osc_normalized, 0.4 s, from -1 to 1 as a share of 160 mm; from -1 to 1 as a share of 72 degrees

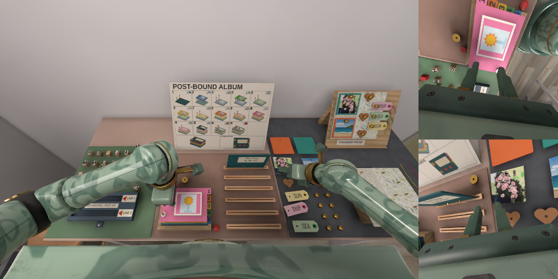R 401 -295 864, 49 28 -82, 6 -96 -28, 26. L 278 112 949, 0 1 -100, -100 0 0, 37. Base. Head 0 54. Camera 107 0 1473, 58 0 -81, 0 -100 0

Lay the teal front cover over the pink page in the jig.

[0.055, 0.044, 0.039, 0.047, -0.101, 0.196, 0.53, 0.000, 0.000, 0.000, 0.000, 0.000, 0.000, 0.33, 0.000, 0.000, 0.000, 0.000, 0.000]
